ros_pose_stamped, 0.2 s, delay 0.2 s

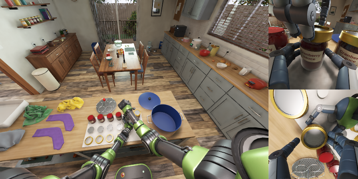R 610 3 982, -4 1 -100, -90 43 4, 76, tips 0 -46 145, 12 48 147, -12 46 147. L 599 2 920, 99 -1 -13, -1 -100 0, 61, tips 0 39 145, 12 -40 147, -12 -40 147. Base. Camera 115 -9 1834, 69 -8 -71, -11 -99 0
right_pose: {position: {x: 0.6101, y: 0.0030, z: 0.9817}, orientation: {x: 0.536, y: -0.844, z: -0.017, w: 0.014}}
right_gripper: {position: 0.0756}
right_thumb: {thumb_x: 0.0000, thumb_y: -0.0460, thumb_z: 0.1454}
right_index: {index_x: 0.0115, index_y: 0.0475, index_z: 0.1466}
right_middle: {middle_x: -0.0115, middle_y: 0.0458, middle_z: 0.1466}
left_pose: {position: {x: 0.5988, y: 0.0018, z: 0.9204}, orientation: {x: 0.751, y: -0.005, z: 0.660, w: 0.005}}
left_gripper: {position: 0.0613}
left_thumb: {thumb_x: 0.0000, thumb_y: 0.0387, thumb_z: 0.1447}
left_index: {index_x: 0.0115, index_y: -0.0396, index_z: 0.1465}
left_middle: {middle_x: -0.0115, middle_y: -0.0397, middle_z: 0.1466}
base: {forward: 0.0000, left: 0.0000, turn_left: 0.000}

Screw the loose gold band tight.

right_pose: {position: {x: 0.6083, y: 0.0013, z: 0.9801}, orientation: {x: 0.759, y: -0.649, z: -0.038, w: 0.042}}
right_gripper: {position: 0.0768}
right_thumb: {thumb_x: 0.0000, thumb_y: -0.0465, thumb_z: 0.1454}
right_index: {index_x: 0.0115, index_y: 0.0463, index_z: 0.1466}
right_middle: {middle_x: -0.0115, middle_y: 0.0465, middle_z: 0.1466}
left_pose: {position: {x: 0.5985, y: 0.0019, z: 0.9205}, orientation: {x: 0.751, y: -0.005, z: 0.660, w: 0.005}}
left_gripper: {position: 0.0464}
left_thumb: {thumb_x: 0.0000, thumb_y: 0.0085, thumb_z: 0.1368}
left_index: {index_x: 0.0115, index_y: -0.0145, index_z: 0.1415}
left_middle: {middle_x: -0.0115, middle_y: -0.0141, middle_z: 0.1416}
base: {forward: -0.0001, left: 0.0000, turn_left: 0.000}
